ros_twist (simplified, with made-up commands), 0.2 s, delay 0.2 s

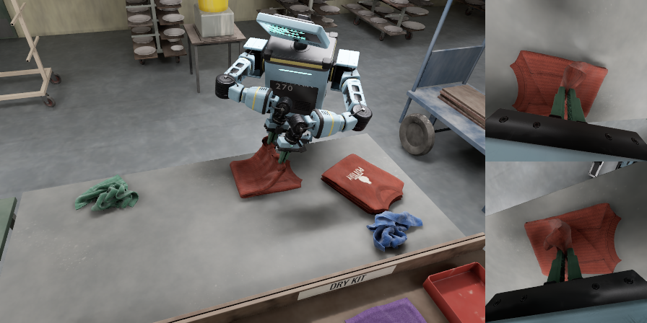R 428 -38 973, 15 -20 -97, -53 81 -25, 7. L 555 48 973, 15 -21 -97, 52 -81 26, 7. Base. Camera 1747 196 2004, -72 -21 -66, -30 95 3

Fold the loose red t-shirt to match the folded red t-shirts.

right_twist: {linear: {x: -0.026, y: 0.022, z: -0.049}, angular: {x: -0.16, y: -0.11, z: 0.00}}
right_gripper: {position: 0.006}
left_twist: {linear: {x: -0.029, y: 0.018, z: -0.050}, angular: {x: -0.16, y: -0.11, z: 0.00}}
left_gripper: {position: 0.005}
cmd_vel: {linear: {x: 0.000, y: 0.000}, angular: {z: 0.00}}
